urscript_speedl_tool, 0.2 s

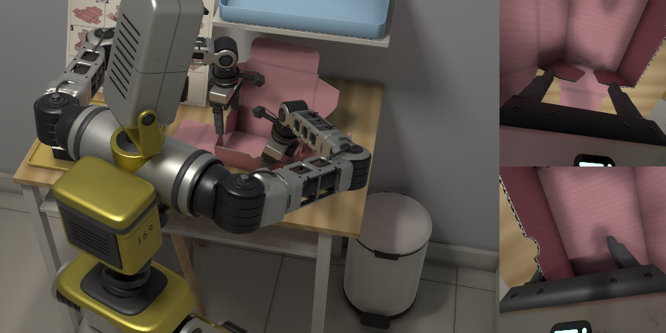R 36 1441 1452, -27 95 16, 43 -3 90, 80. L -73 1370 1551, 0 100 -1, -36 -1 -93, 95. Base. Camera 1457, -1 71 71, 100 1 0

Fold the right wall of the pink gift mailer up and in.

speedl(in_tool([0.000, 0.000, 0.000, 0.00, 0.00, 0.00]), a=5) # right
rq_move(67) # right
speedl(in_tool([0.001, 0.074, 0.009, -0.03, 0.00, 0.00]), a=5) # left
rq_move(52) # left
set_base([0.000, 0.000, 0.00])
